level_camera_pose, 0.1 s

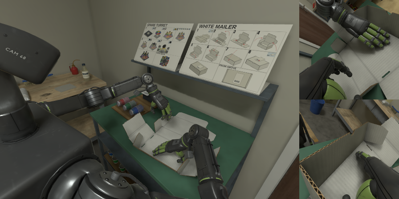R 108 624 495, 5 100 -1, -92 5 39, 96, tips 16 19 106, 26 141 100, 5 153 103, -17 142 100, -37 122 87. L 47 495 713, -1 98 20, -74 -14 65, 61, tips 23 -17 118, 21 -80 126, 4 -107 126, -12 -107 122, -28 -83 109. Base. Camera 1501, -1 48 88, 100 1 0
R527656374505600499408505539096t500500500i500500500m500500500r500500500l500500500 L512624428499598520426486565061t500500500i500500500m500500500r500500500l500500500 B500500500

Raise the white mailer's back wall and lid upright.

R527659373508600496408509539096t500499500m499498502 Lt500505504i500509500l500501500
